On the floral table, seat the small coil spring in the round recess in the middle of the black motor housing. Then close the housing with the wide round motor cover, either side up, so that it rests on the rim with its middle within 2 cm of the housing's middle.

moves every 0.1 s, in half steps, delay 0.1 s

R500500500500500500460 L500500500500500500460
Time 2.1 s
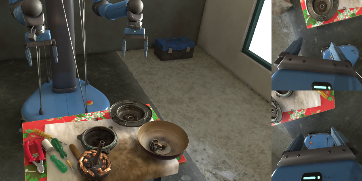C533 R414645516512599493404510472094e372614586 L511651560507595468401509505094e462619640

R510494497498498500460 L497494490500502500460
R525486493494498499460 L492488477498504502460
R547476489488496497500 L483478455496508502460
R571464483481492496460 L477466434494510503460
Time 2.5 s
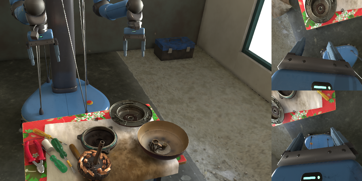C533 R418643515513599490405509471084e373614586 L510649556505594467401508507067e464619639

R586454479479490494461 L472460420494512505460
R592452477477490494500 L469458415495514507460
R592450477475490494500 L467456411492516505469
R594450478477488494500 L467456411492516505500
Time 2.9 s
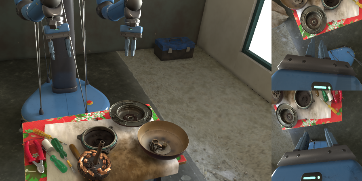C533 R435634511517596477407508464054e381611582 L505641541500593463401506516017e470617627

R594450478477488494500 L467456413493516507500
R592450479477490494500 L467454413492514505500
R590450479477490494500 L467454413492514505500
R588452479477490494500 L469456413492516505500
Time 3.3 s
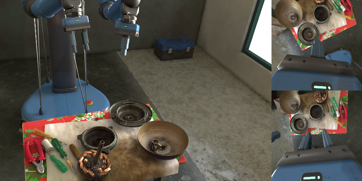C533 R458622506524589461411503454038e391606579 L497630518491591459404503528000e475613611

R573460483481492494500 L469456413492516505500
R551472489485494495500 L469454413492514505500
R527484493492496497500 L467454413493514507500
R510492499 L467454415492514505500
